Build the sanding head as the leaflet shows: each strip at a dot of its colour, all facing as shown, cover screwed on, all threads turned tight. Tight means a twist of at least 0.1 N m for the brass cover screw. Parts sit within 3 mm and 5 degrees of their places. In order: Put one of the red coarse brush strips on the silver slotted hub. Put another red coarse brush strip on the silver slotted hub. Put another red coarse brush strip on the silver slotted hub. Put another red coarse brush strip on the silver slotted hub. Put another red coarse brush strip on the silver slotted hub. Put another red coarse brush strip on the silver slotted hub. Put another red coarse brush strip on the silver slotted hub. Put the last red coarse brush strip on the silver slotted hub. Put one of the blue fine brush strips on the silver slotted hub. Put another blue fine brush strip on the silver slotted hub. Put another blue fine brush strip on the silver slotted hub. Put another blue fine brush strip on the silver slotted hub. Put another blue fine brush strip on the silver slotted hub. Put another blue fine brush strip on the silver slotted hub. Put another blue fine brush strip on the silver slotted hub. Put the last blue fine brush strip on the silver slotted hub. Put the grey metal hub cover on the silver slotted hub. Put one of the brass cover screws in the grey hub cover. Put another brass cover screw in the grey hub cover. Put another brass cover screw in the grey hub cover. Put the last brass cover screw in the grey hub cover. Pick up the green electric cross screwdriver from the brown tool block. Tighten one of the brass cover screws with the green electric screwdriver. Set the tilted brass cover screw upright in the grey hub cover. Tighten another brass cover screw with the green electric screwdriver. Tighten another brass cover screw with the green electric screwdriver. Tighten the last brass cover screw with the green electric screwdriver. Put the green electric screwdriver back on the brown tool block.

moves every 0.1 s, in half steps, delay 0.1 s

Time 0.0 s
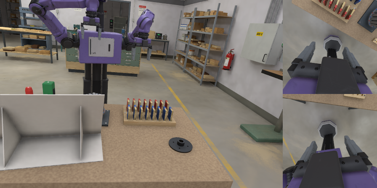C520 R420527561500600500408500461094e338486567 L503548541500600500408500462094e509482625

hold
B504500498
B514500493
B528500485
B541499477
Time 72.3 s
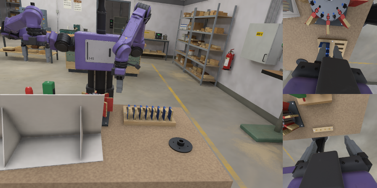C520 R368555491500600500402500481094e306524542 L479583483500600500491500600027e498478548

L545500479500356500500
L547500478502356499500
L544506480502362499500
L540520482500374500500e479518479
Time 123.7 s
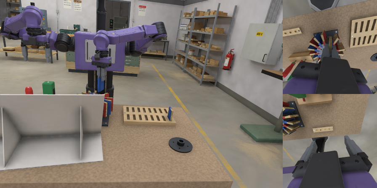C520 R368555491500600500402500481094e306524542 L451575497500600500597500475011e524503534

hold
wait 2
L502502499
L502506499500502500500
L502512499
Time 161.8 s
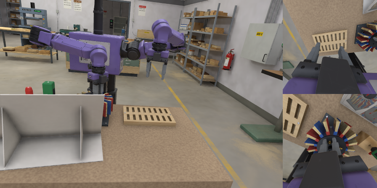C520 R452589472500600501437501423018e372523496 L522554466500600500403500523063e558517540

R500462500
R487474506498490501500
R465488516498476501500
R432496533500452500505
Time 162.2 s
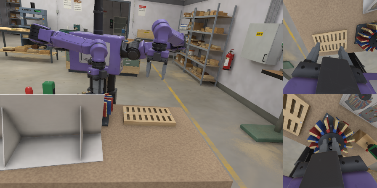C520 R452583472500600500438500422018e372521497 L522554466500600500403500523063e558517540

R392498552500426500500e380516506
R360500568500404500500e350530518
R338500578501390502500e333542534
R329508582501382502500e327552555
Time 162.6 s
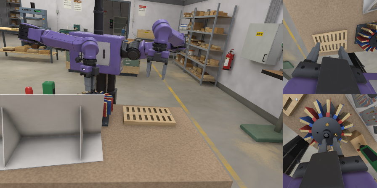C520 R437583479501600499469500405023e355522498 L522555466500600500403500523063e558517540

R328520585501380502500e328564576
R333548583501382502500e341576595
R341580579502388504500e355588612 Le501502502
R364608568502404504500e383590615
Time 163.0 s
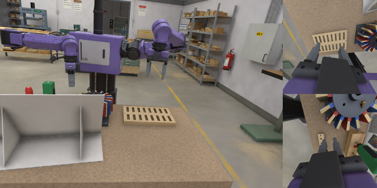C520 R409586492502600499535499406023e326532509 L522554466500600500403500523063e558517540

R393628555502426504500e416584604
R432628538502450504500e451572575
R463618521e475560547
R484594509501488502500
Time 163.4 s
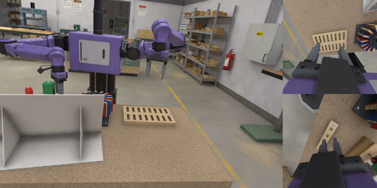C520 R389605502501600500574500433023e309547526 L521554466500600500403500523063e558517540

R495566502
R498540501
hold
hold
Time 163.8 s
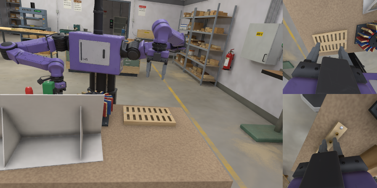C520 R387618503500600501578501437023e308553529 L522554466500600500403500523063e558517540

hold
hold
R501500497
R501502497497502499477
hold
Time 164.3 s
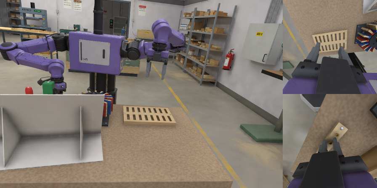C520 R388619503500600501578500437023e308553529 L522554466500600500403500523063e558517540

hold
R500500500500500500500
R500496500
R504474498
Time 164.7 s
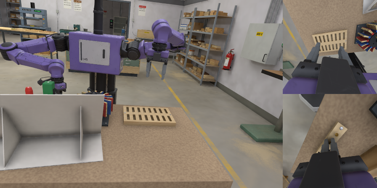C520 R388619503500600500577500436010e308553529 L522554466500600500403500523063e558517540

R512444497
R541396488e526456451
R576356479e554436416
R618340466e596418382
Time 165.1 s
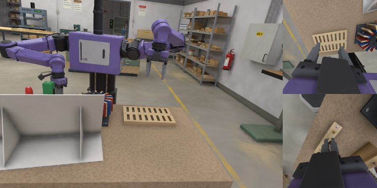C520 R391608502501600499577499436010e309550526 L521554466500600500403500523063e558517540

R653348459e634408371 Le501500502
R676384453e664422377
R685420453e678440399
R685456453e681464424
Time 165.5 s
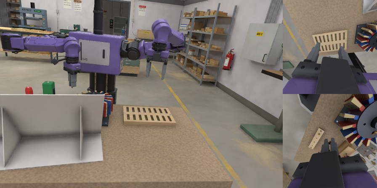C520 R415585494499600500577501437010e329536506 L522554466500600500403500523063e558517540

R677480454e674484447
R652494462e648500468
R620502469
R577514480
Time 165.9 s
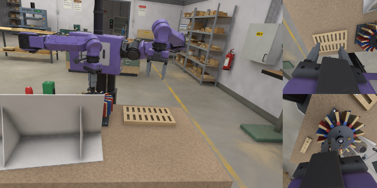C520 R443581487499600500577501437010e358531496 L522554466500600500403500523063e558517540

R543528487
R517536494
R505534498
R501522497
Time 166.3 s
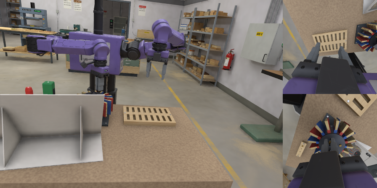C520 R451585486500600500577500437010e368533495 L522554466500600500403500523063e558517540

R500512500
hold
hold
hold
